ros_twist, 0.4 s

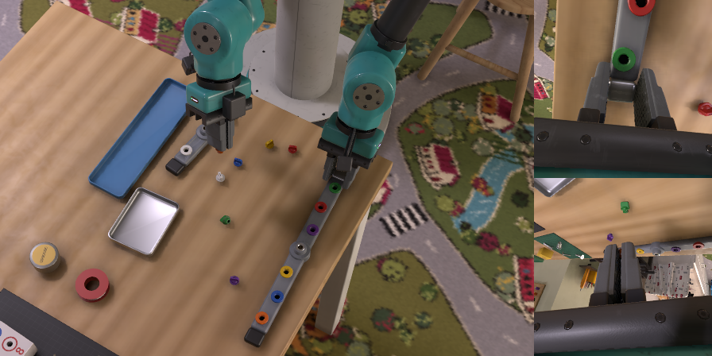R 747 -101 140, 48 7 -88, -67 67 -31, 3. L 715 103 22, 38 -13 -91, -33 -94 0, 27. Camera 1473 47 1301, -50 -5 -87, -13 99 2

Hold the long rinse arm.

right_twist: {linear: {x: 0.000, y: 0.000, z: 0.000}, angular: {x: 0.00, y: 0.00, z: 0.00}}
right_gripper: {position: 0.000}
left_twist: {linear: {x: -0.001, y: 0.001, z: 0.046}, angular: {x: 0.00, y: 0.00, z: 0.00}}
left_gripper: {position: 0.000}
